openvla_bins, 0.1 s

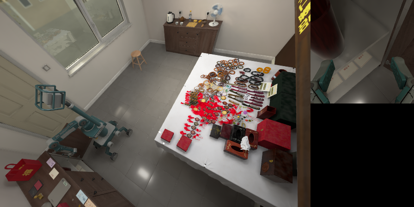R -1306 799 1667, -73 60 32, -37 -75 55, 70. Base. Camera 2230, -16 -53 -83

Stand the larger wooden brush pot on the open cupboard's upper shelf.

done
